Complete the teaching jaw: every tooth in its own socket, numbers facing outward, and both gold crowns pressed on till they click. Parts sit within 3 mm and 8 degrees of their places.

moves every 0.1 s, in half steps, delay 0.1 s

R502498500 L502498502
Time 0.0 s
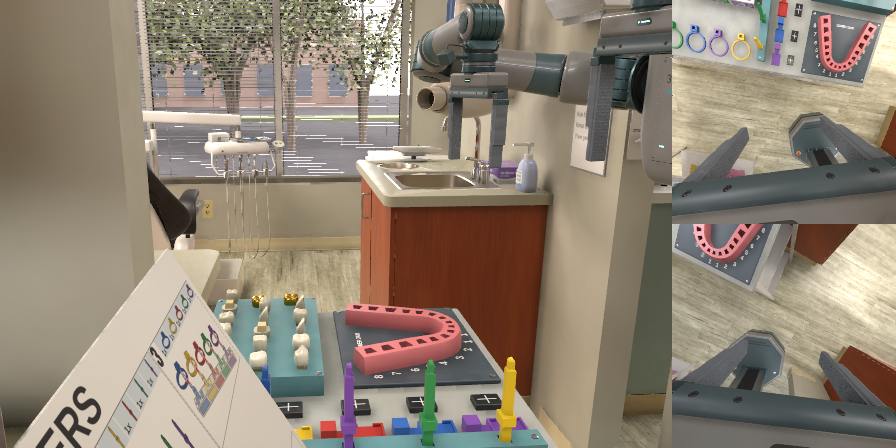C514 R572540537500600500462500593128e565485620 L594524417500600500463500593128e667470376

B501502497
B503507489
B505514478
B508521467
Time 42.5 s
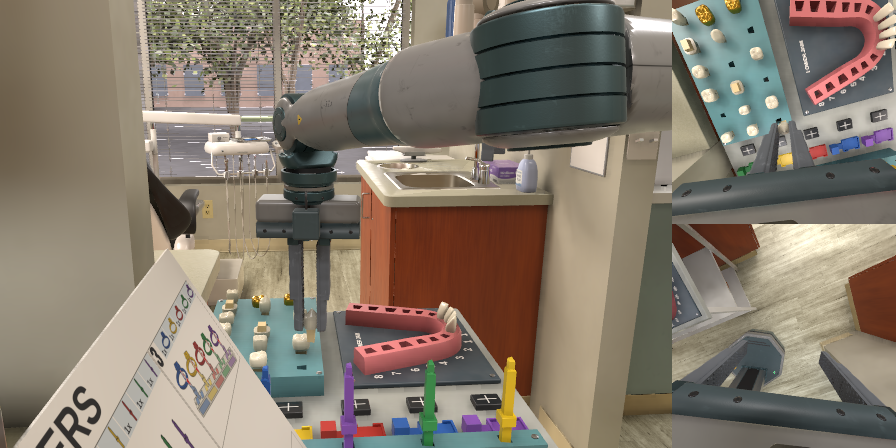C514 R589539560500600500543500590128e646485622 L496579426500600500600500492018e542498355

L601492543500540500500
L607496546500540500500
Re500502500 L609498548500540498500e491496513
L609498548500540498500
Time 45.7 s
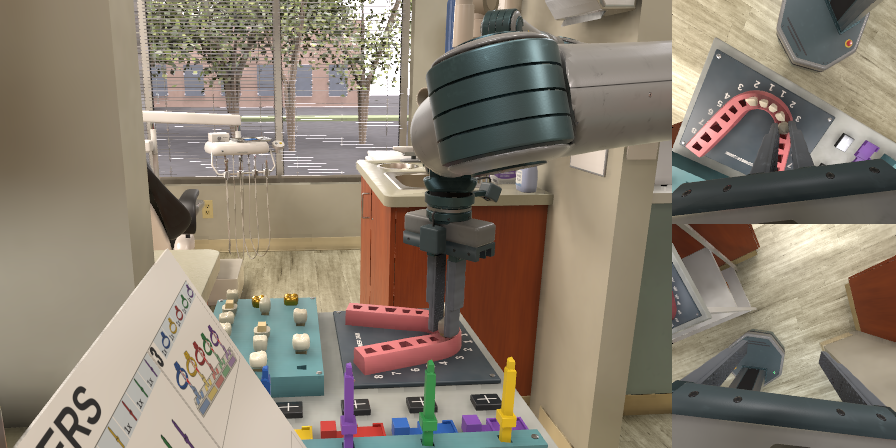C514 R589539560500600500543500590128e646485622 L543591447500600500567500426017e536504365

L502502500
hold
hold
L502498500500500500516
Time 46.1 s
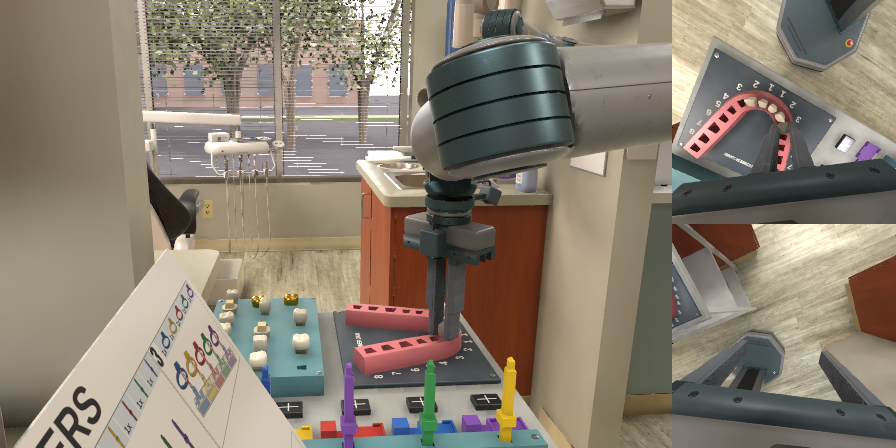C514 R589539560500600500543500590128e646485622 L543592447500600500567500426017e536505365

hold
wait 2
L502492500
L502480500
L500466500500496500500
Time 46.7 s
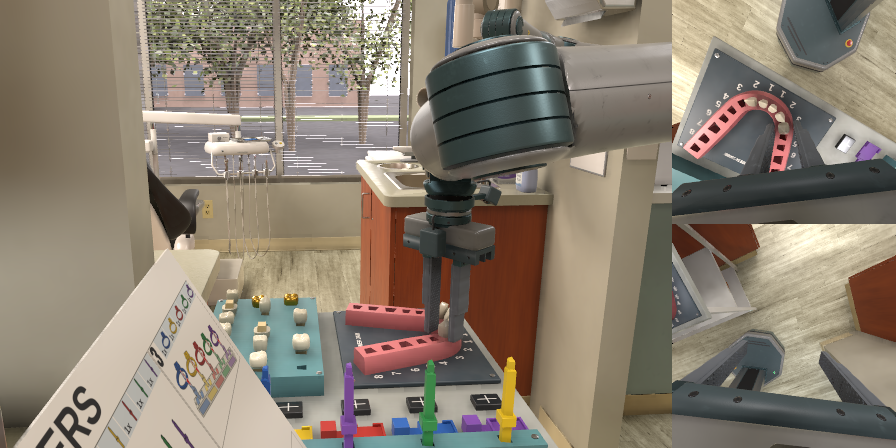C514 R589539560500600500543500590128e646485622 L543592447500600500567500426033e536505365

L496454502500492500500
L481452507500484500500
L459462515500474500500
L428474523500466500500
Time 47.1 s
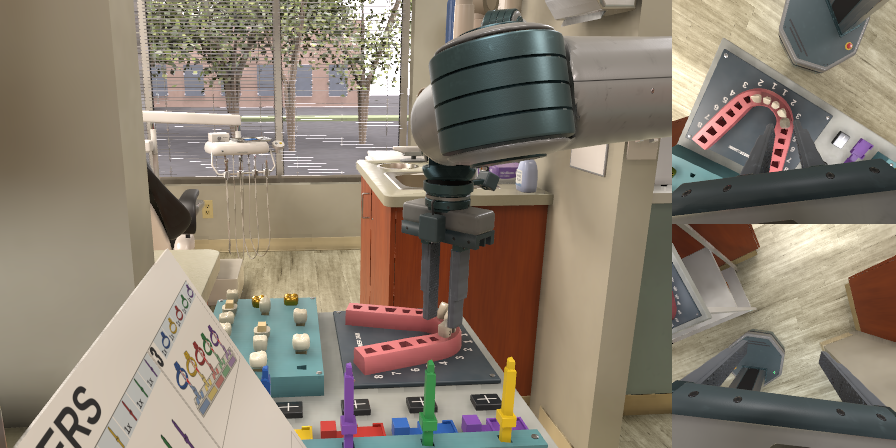C514 R589539560500600500543500590128e646485622 L542586448500600500570500429033e537502364

L401488533500462500500e481490537
L383494540500460500500e477492548
L373498543500460502500e474494558
L371498543500460502500e473500564
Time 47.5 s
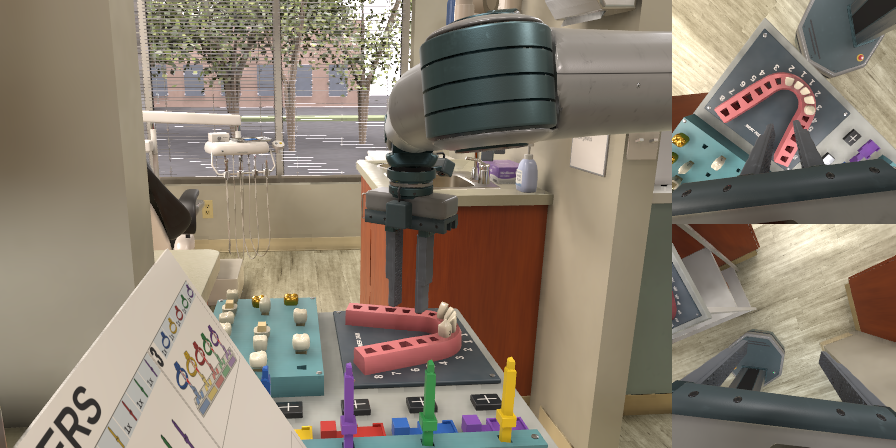C514 R589539560500600500543500590128e646485622 L528583453501600500583499444033e534500369

L369496545500462502500e473500568
L369496545500462502500
L369498545500462502500
L371500543500460502500
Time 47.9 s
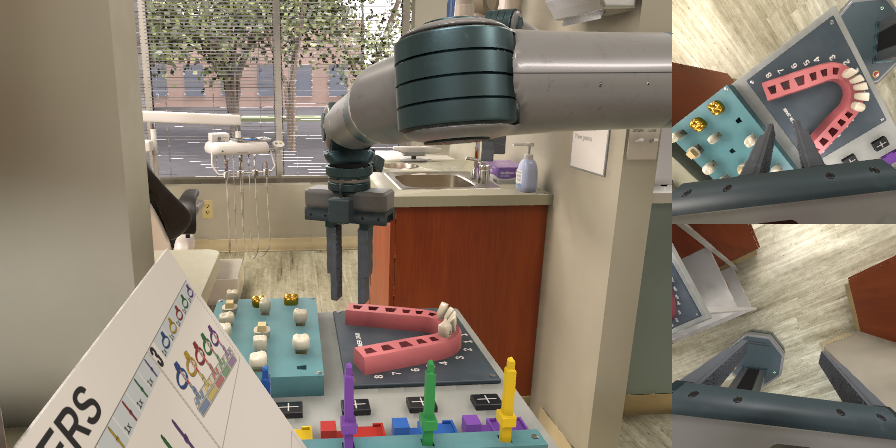C514 R589539560500600500543500590128e646485622 L506583460501600500594499465033e530500380

L373500541500460504500
L383502538500460504500e482510591
L399506533500462504500e486508587
L424516527500464504500
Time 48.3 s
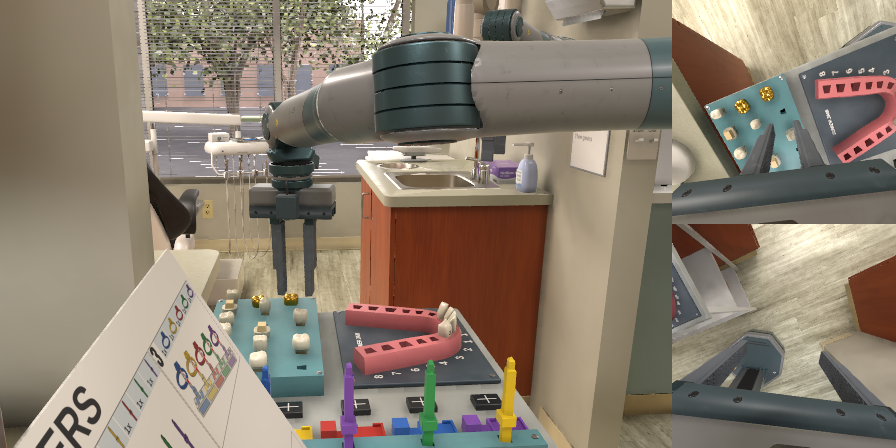C514 R589540561500600500543500590128e646485622 L484583467501600500599498487033e526502394

L451532517500470504500
L473544508500478504500
L490542501
L498530500
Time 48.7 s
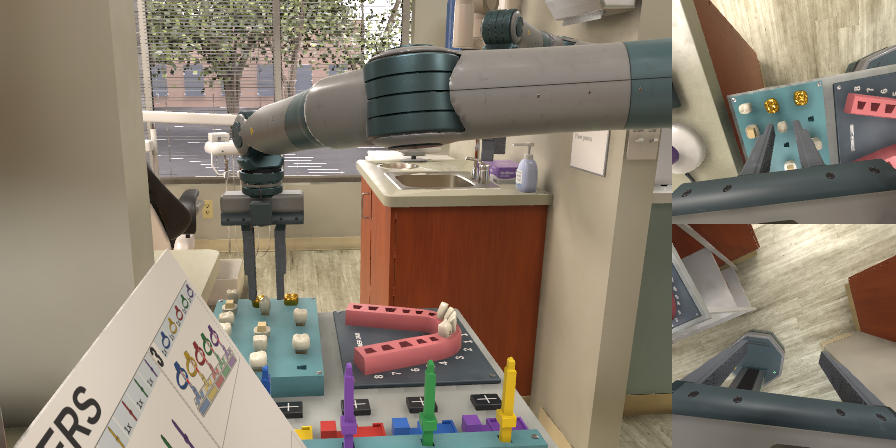C514 R589540561500600500543500590128e646485622 L474588471501600499600499505033e525504404

hold
hold
hold
hold
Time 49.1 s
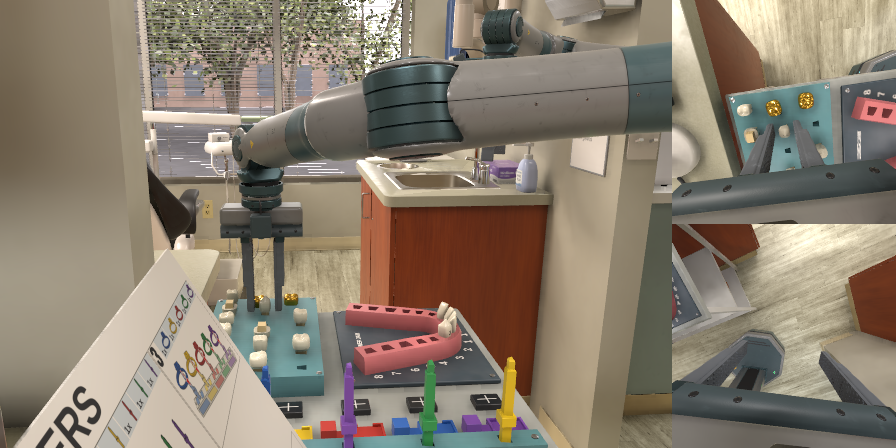C514 R589539560500600500543500590128e646485622 L473592471500600500600500507033e525506405

L502498498502500500483
hold
hold
L502498500500500500500
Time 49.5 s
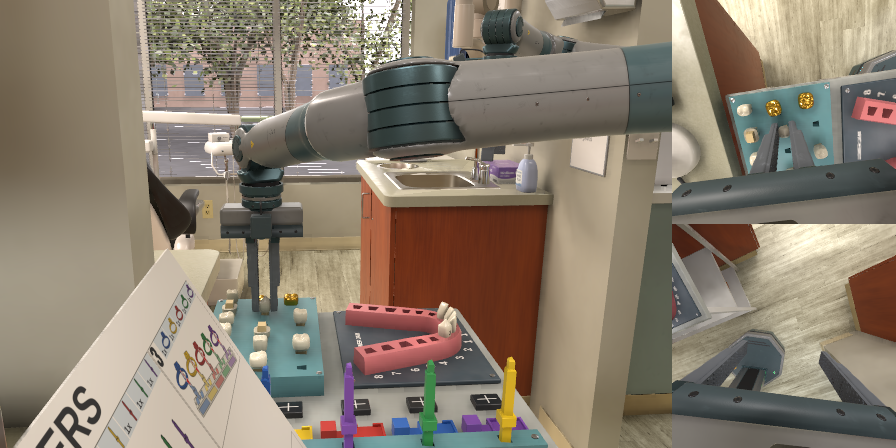C514 R589540561500600500543500590128e646485622 L473592471500600500600500507018e525507404

L502492500
L502480500
L502460500500498500500
L504442498500494500500
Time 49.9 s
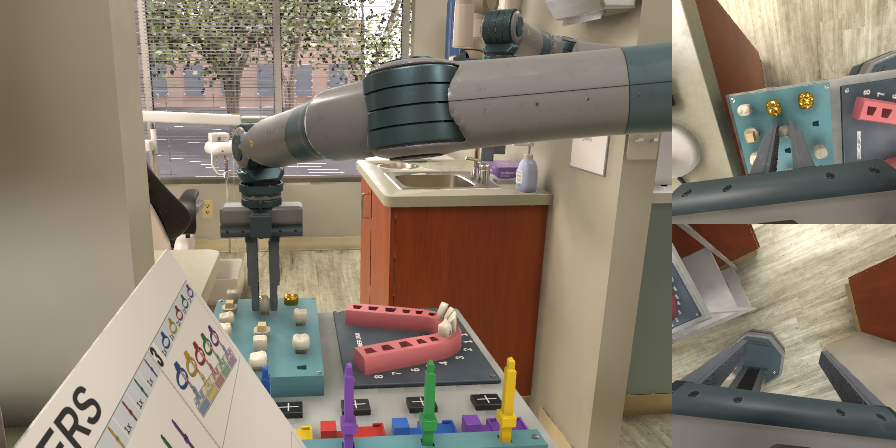C514 R589540561500600500543500590128e646485622 L473591471500600500600500507018e525506404

L512434499500486500500
L528440498500476500500e499466488
L552452498500468500500
L581468496500464498500
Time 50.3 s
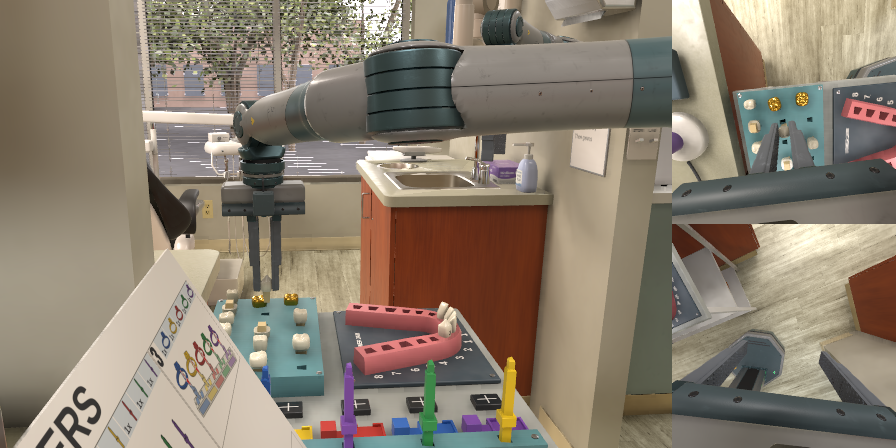C514 R589540561500600500543500590128e646485622 L475581471500600500599500514018e525501402

L609480496500462498500
L631490493500460498500
Re498502500 L643496494500460498500e509490451
L649498492500460498500
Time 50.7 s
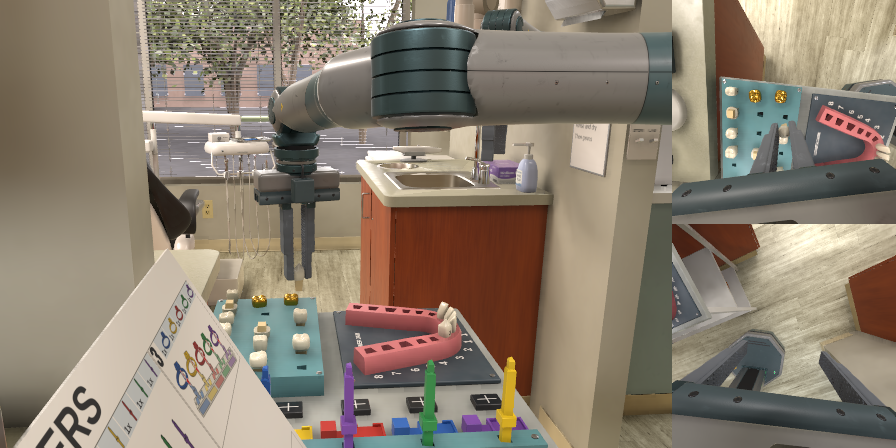C514 R589539561500600500543500590128e646485622 L490577471499600500594501535018e526498393

L651498494500460498500
L653500495500460496500
L649498494500458496500
L643500494500460496500e503500492
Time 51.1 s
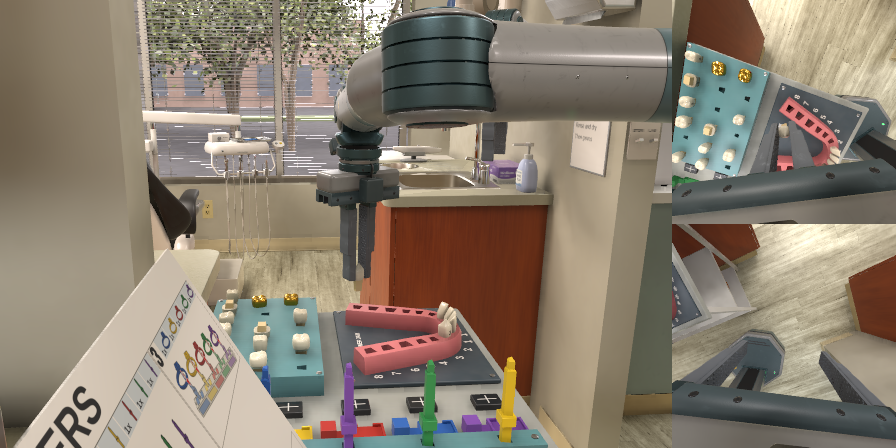C514 R589539561500600500543500590128e646485622 L514577470499600500583501556018e528497386

L627504495498460498500
L603512495498460498500
L576524497500462498493
L550538497500468498500
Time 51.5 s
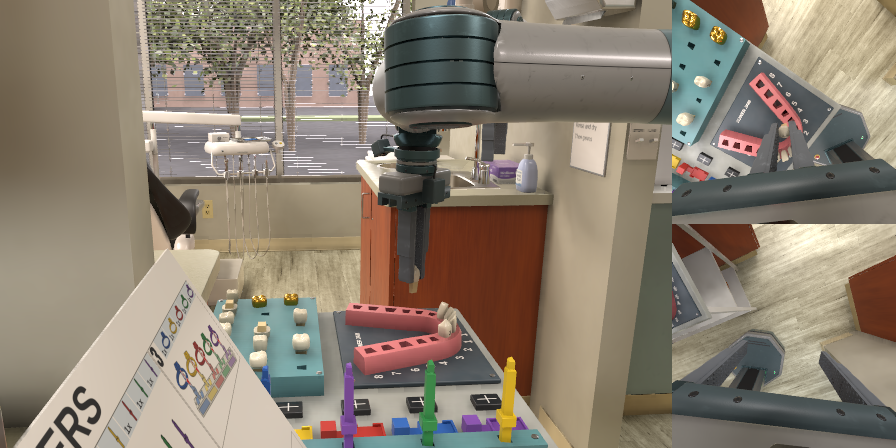C514 R589539560500600500543500590128e646486622 L535578469499600500568501574018e528497385

L528544498500478498500
L514540499
L504526500
L502514500
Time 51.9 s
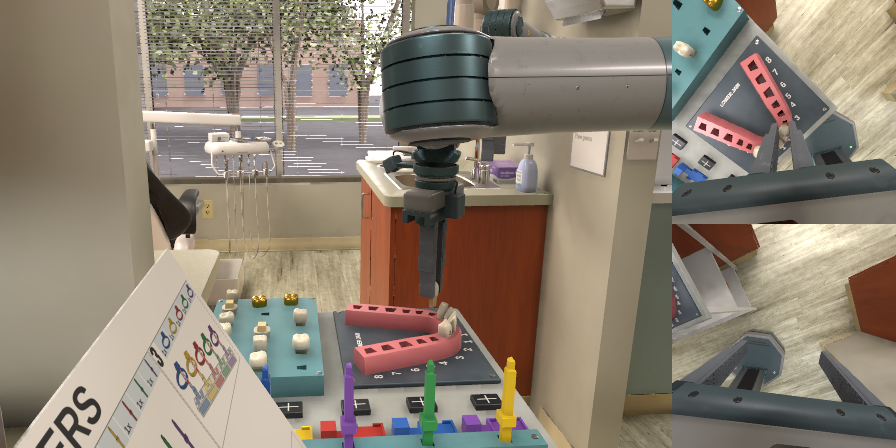C514 R589539561500600500543500590128e646485622 L542584469500600500556500583017e528501386

L502504498
hold
hold
hold
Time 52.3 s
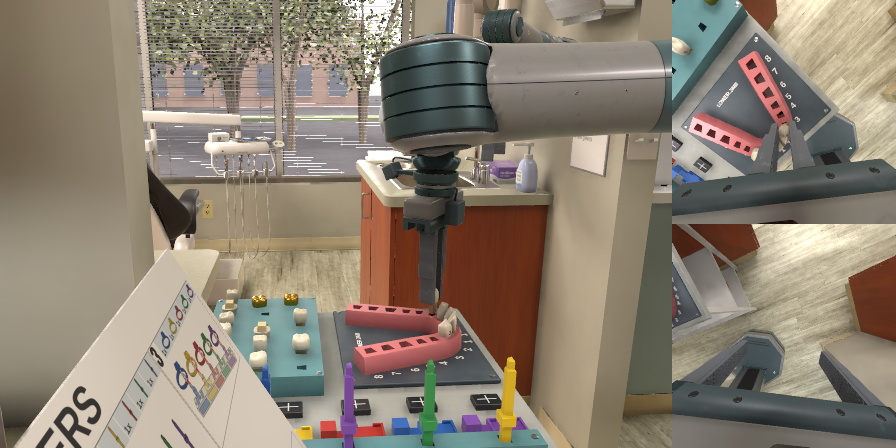C514 R589540561500600500543500590128e646485622 L542586469500600500555500583017e528503386

L502498500
hold
L502500500
L502504500
L502508500
L502512498
L502514498
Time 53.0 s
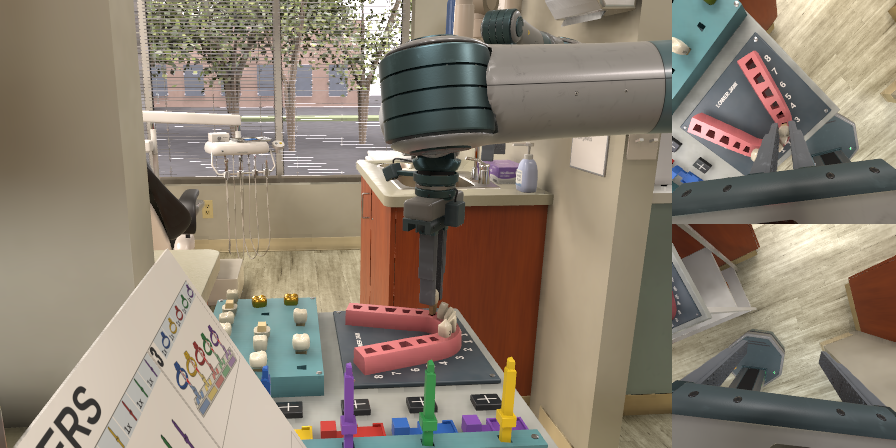C514 R589539561500600500543500590128e646485622 L542587469500600500556500583017e528503387

L502514498
L502514498
L502512500
L502512500
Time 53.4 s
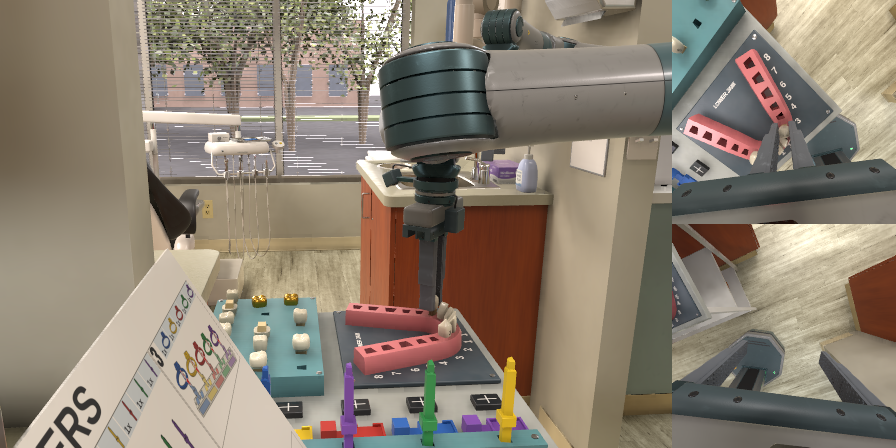C514 R589539561500600500543500590128e646485622 L542590469500600500556500583017e528505387

L500510500
L500508498
hold
L502500498
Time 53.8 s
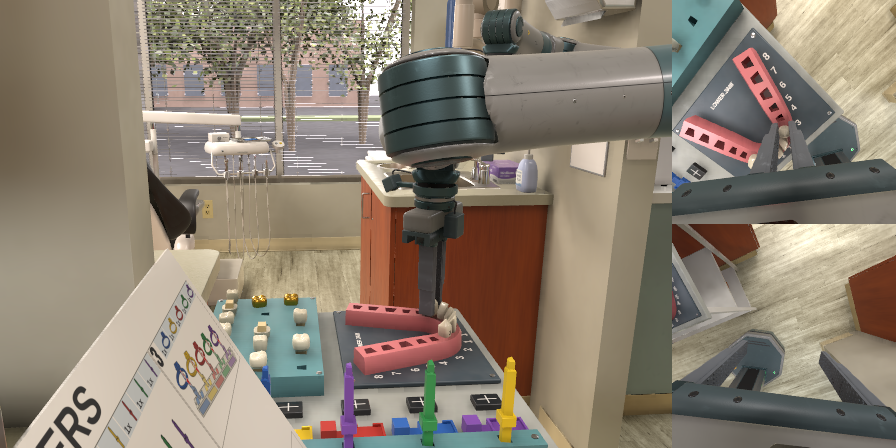C514 R589540561500600500543500590128e646485622 L542592469500600500556500583017e528506387

hold
hold
L502498500500500500517
hold
hold
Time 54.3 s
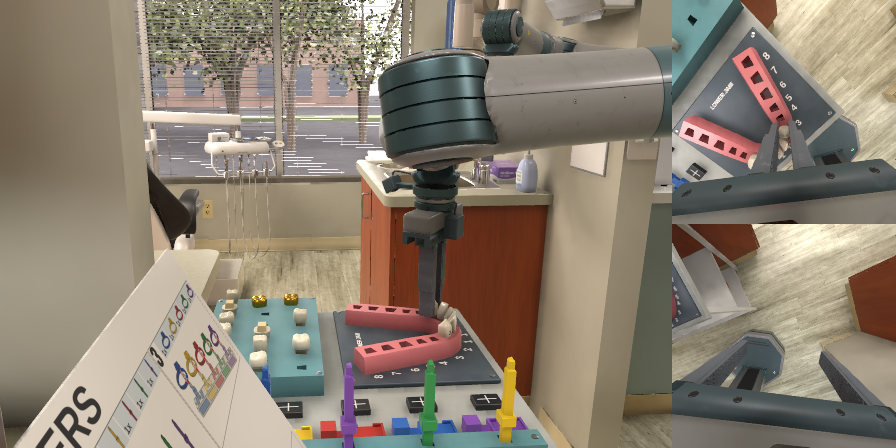C514 R589539561500600500543500590128e646485622 L542592469500600500556500583023e528506387

L502498498
L502494498
L502482498
L500468498500502500500e500480500
L496454498500508500500e498468496
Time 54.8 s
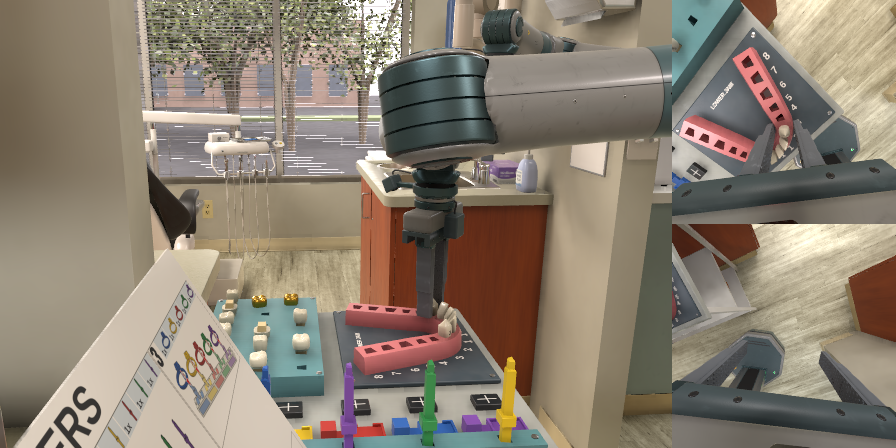C514 R589540561500600500543500590128e646485622 L542591469500600500556500583034e528506387

L485452491500516500500
L463462479500526500500
L436472467500532500500
L409486452500536500500
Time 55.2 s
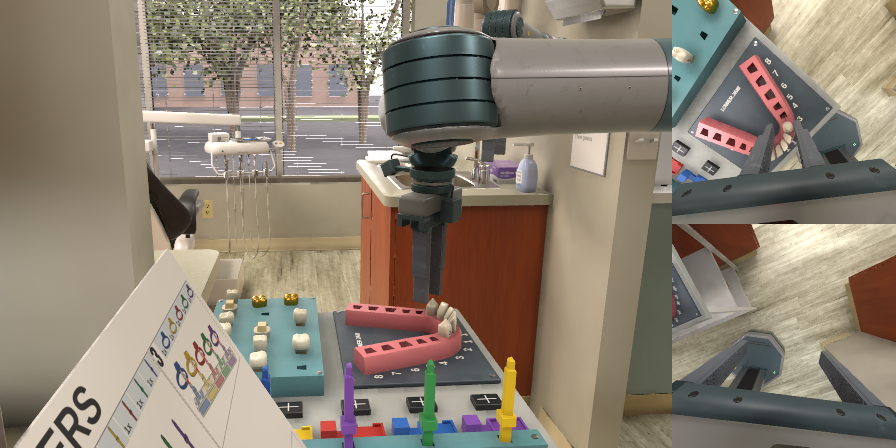C514 R589540561500600500543500590128e646486622 L539584467500600500562500579034e528501385

L392494442500538500500
L380498438500540500500e517494451
L378498437500540502500e515494461
L378498437500540502500e512494471
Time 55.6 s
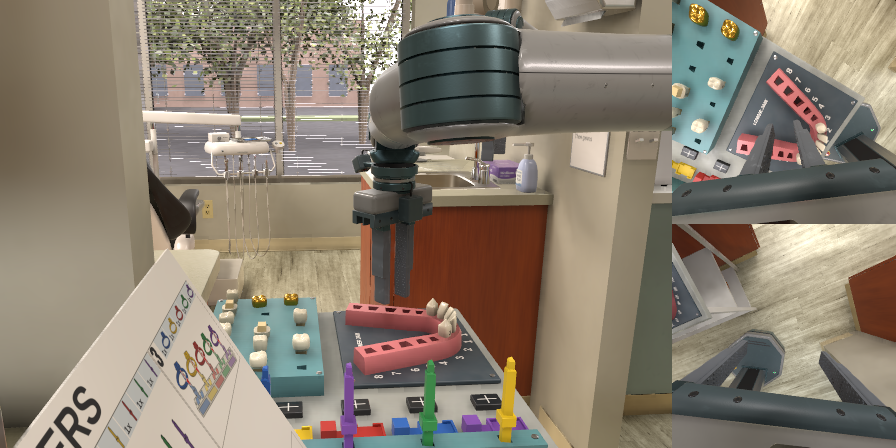C514 R589539560500600500543500590128e646486622 L522583459501600500577499564034e531499376

L378500435500540502500e510502477
L378500435500540502500e505504488
L378498437500538502500e502502496
L380498440500538504500e498502506
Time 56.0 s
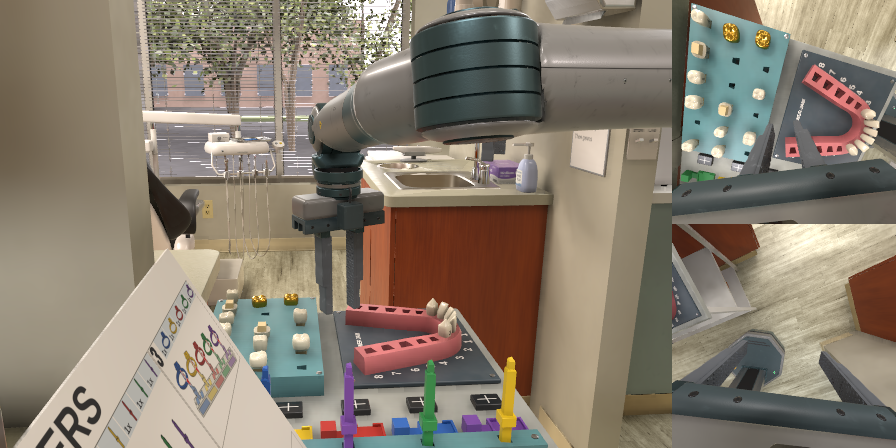C514 R589540560500600500543500590128e646485622 L502583449501600500590499544034e533499371

L388498444500540504500e493502514
L403504451500540504500
L426514463500538502500
L454532475500530502500
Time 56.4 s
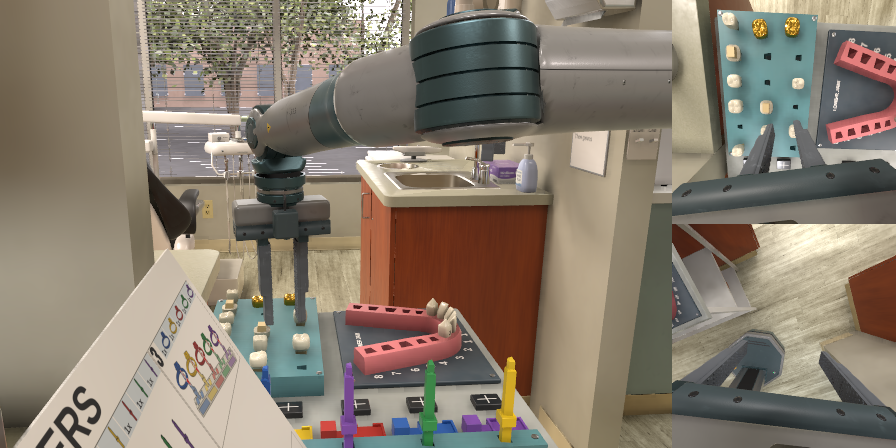C514 R589539560500600500543500590128e646485622 L483583439501600500597499523034e533499372

L475542486500522502500
L490542495
L496530500
L502516502500502502500
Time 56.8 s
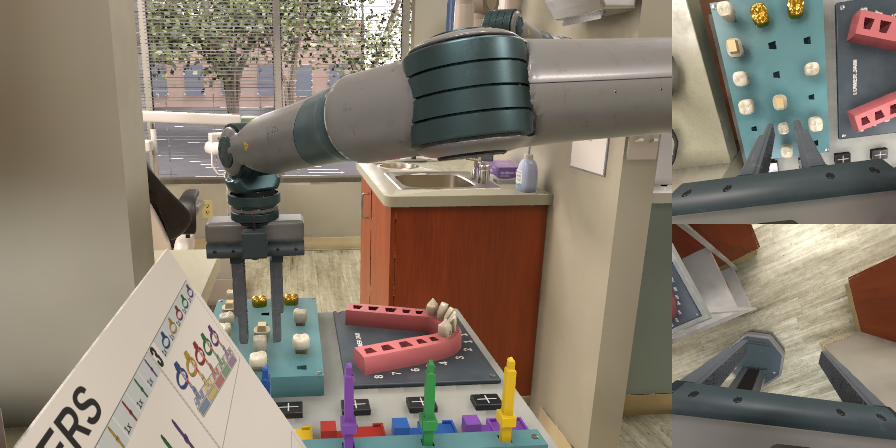C514 R589539560500600500543500590128e646485622 L476589436501600500600499508034e532503374

hold
hold
hold
L502498498500500500483
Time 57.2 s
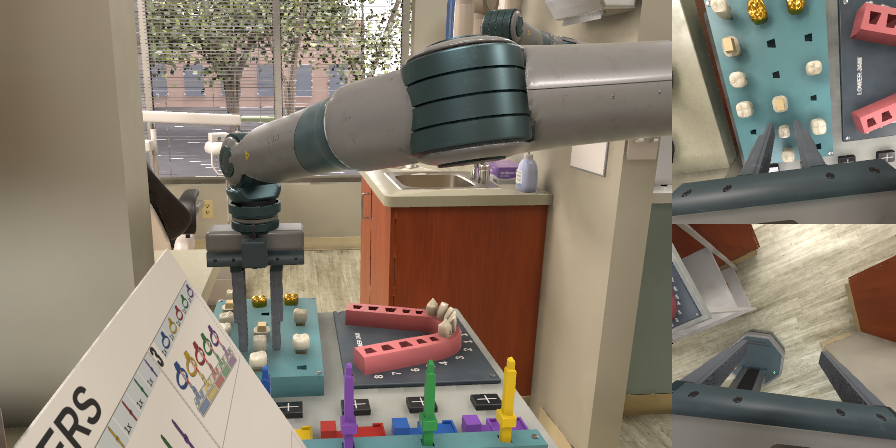C514 R589539560500600500543500590128e646485622 L476592436500600500600500507034e532504374

hold
hold
hold
L502496500
L502486500
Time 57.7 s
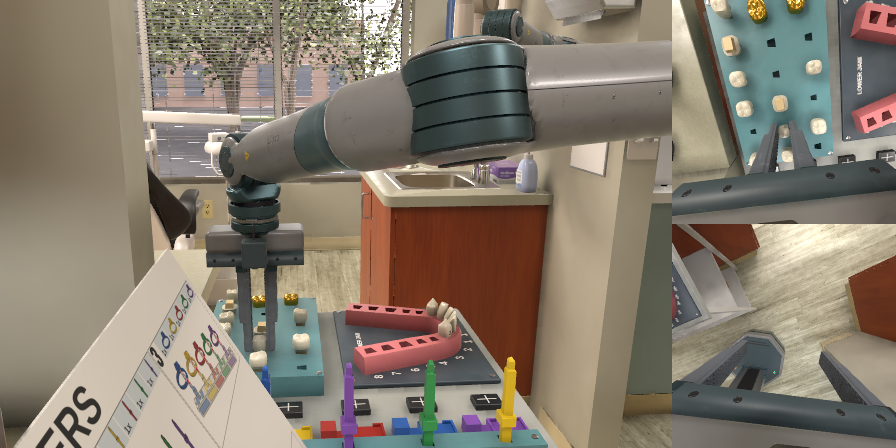C514 R589539560500600500543500590128e646485622 L476592436500600500600500507019e532504374

L502472500
L502452502500496500500
L506438502500490500500
L516436507500478500500
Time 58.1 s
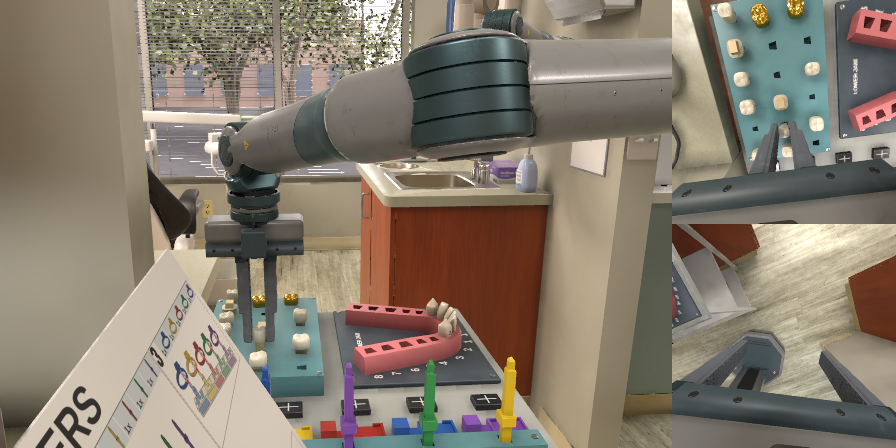C514 R589539560500600500543500590128e646485622 L476587436500600500600500509019e532503374

Re498502500 L529442514500466500500e502470496
L552458528500456500500
L573472539500452500500
L593486551500450500500
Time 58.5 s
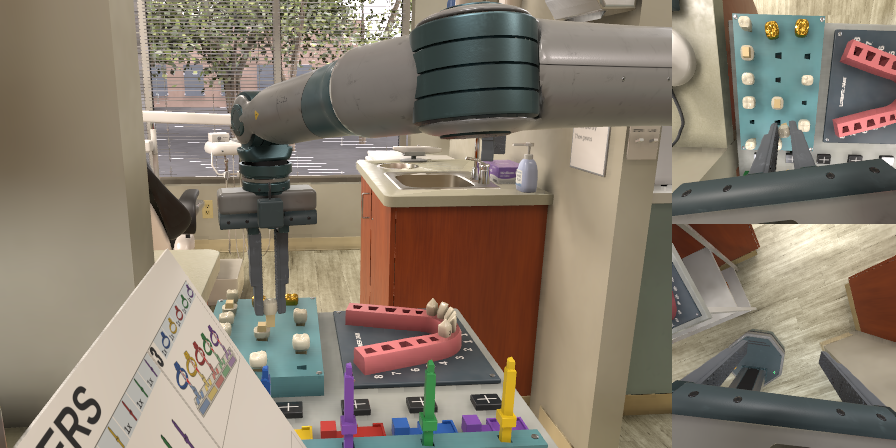C514 R589539560500600500543500590128e646485622 L481578439500600500596500528019e533498372

L602492557500450498500
L608496562500450498500
L608498562500450498500e493492518
L610498562500450498500
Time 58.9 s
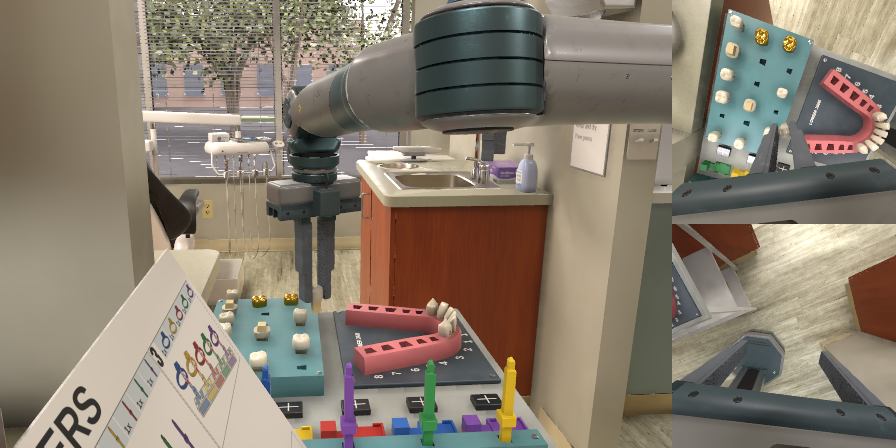C514 R589539560500600500543500590128e646485622 L497577448499600500584501554019e533497371

L610498560500450498500
L610498560500450498500
L610498560500450498500
L608498560500450498500
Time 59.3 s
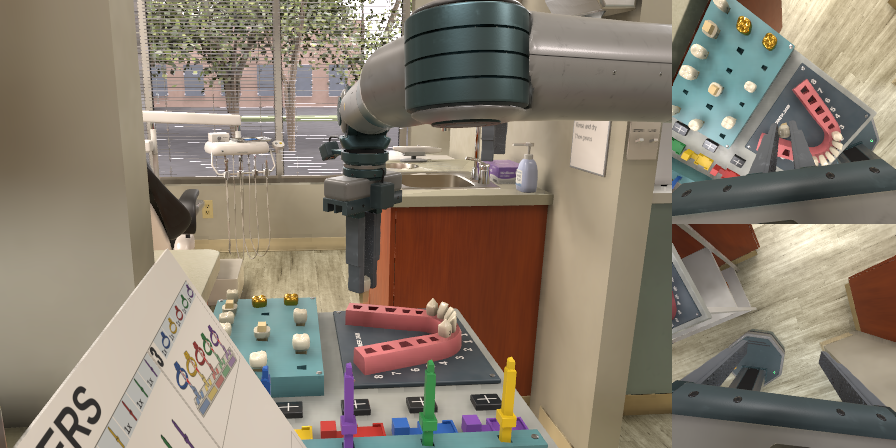C514 R589539560500600500543500590128e646485622 L515577458499600500565501576019e532496375

L604500557500450498500
L591506550500450498500
L573516541500450498492e485508547
L550530528502456498500
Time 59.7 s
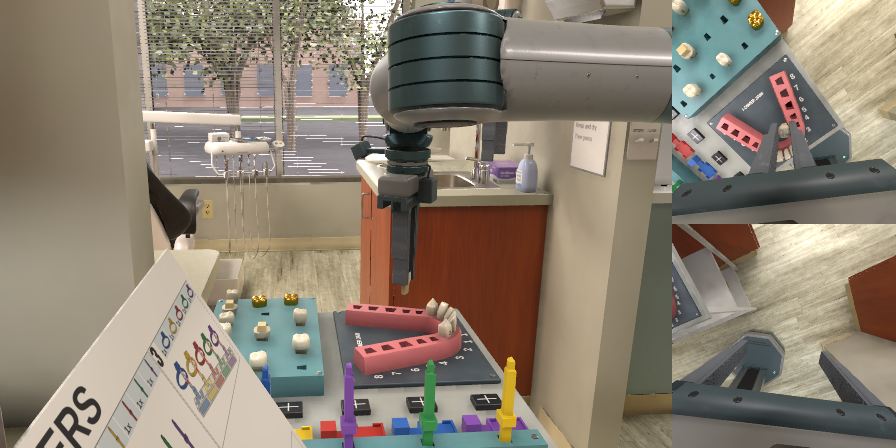C514 R589539561500600500543500590128e646485622 L532578467499600499541501591019e529496383

L531542514502466498500
L518542505500478500504
L508536501500490500500
L504520500
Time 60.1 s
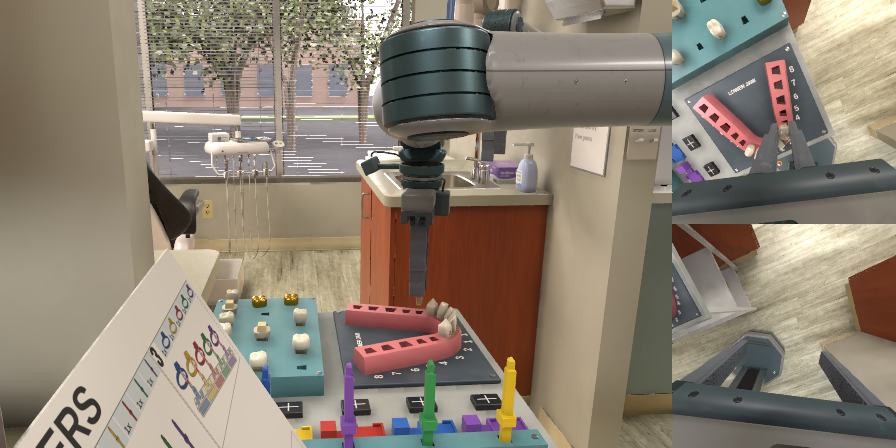C514 R589540561500600500543500590128e646485622 L537584470500600500523500597019e528499387

L502510500
hold
hold
hold
hold
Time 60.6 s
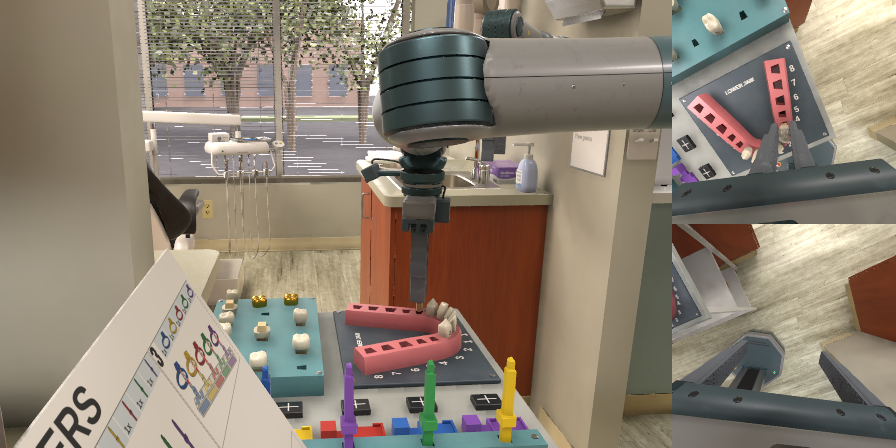C514 R589540561500600500543500590128e646485622 L537587470500600500522500597019e527501388

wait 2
L502500498
L502502498
L502506498
L500510498
L500512498
L502512498
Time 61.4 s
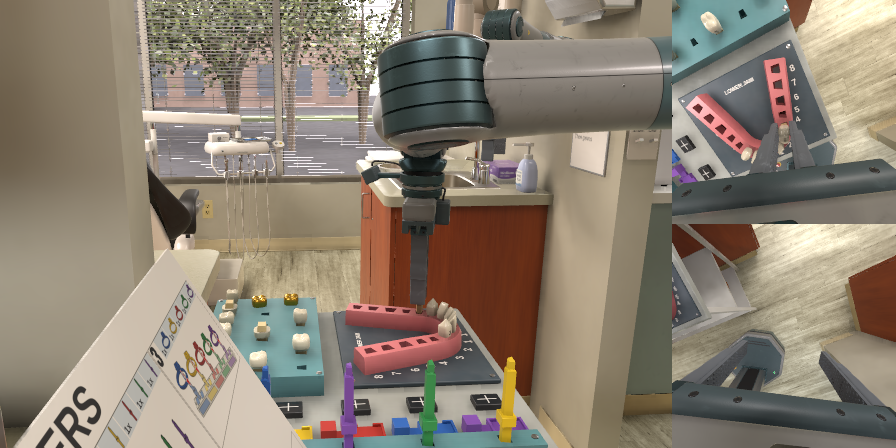C514 R589539561500600500543500590128e646485622 L537588470500600500522500597019e528502388

L502512500
L502514500
L502514500
L502514498
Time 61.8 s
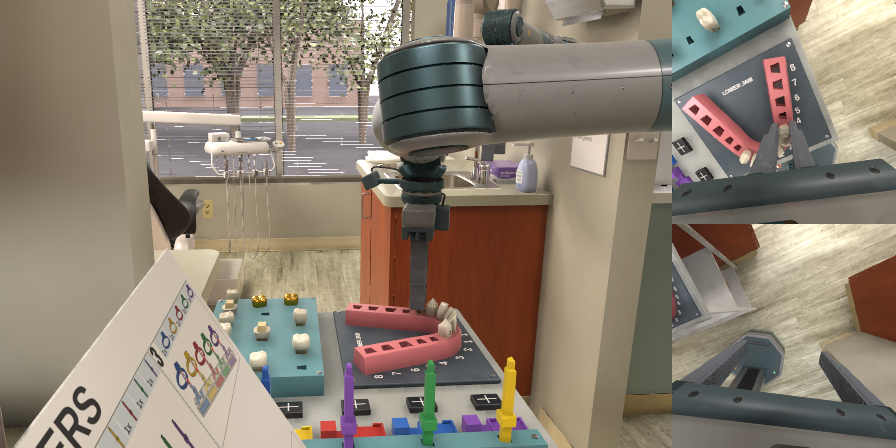C514 R589539561500600500543500590128e646485622 L537590470500600500522500597019e528503388

hold
L502504498
hold
hold
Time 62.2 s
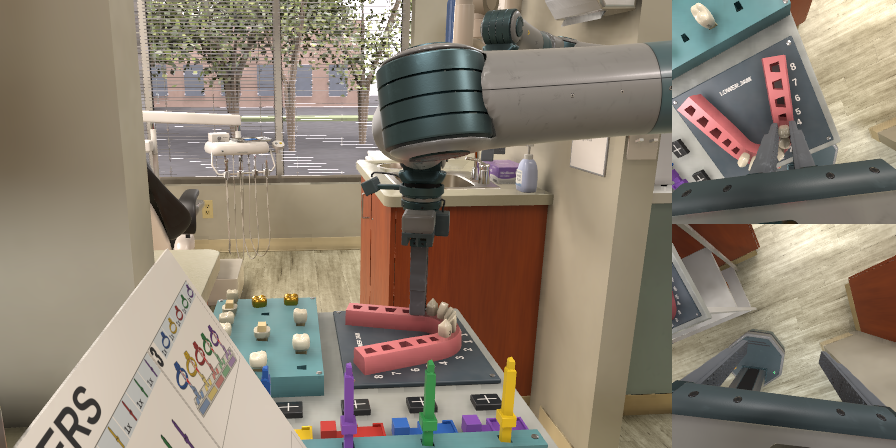C514 R589540561500600500543500590128e646485622 L537592470500600500522500597019e528505388

L500498500500500500516
hold
hold
L502490500
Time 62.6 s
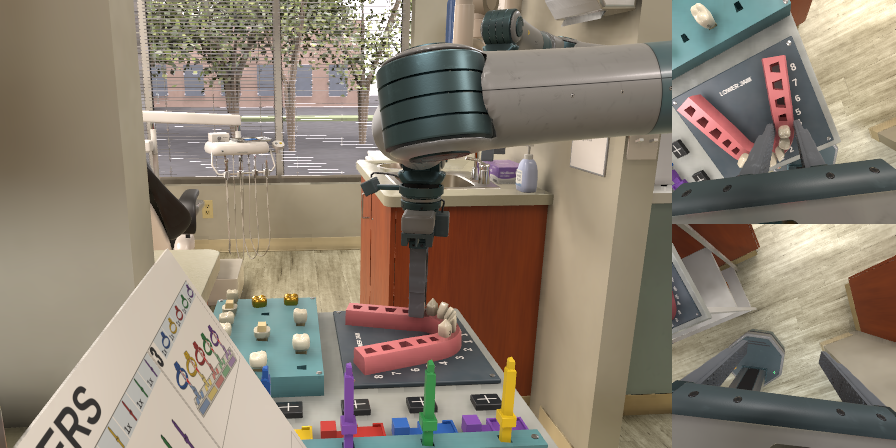C514 R589540561500600500543500590128e646485622 L537592470500600500522500598035e528505388

L502476498
L500462500500504500500
L494450500500512500500e498468500
L474454502500524500500
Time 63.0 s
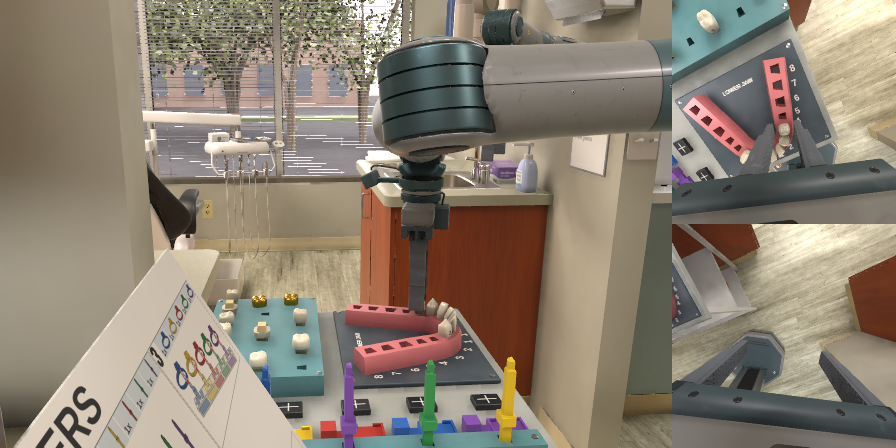C514 R589540561500600500543500590128e646485622 L537588470500600500523500597035e528503388

L450466505500536500500
L421480509500544500500
L399490513500548500500
L383496514500550502500e492498526
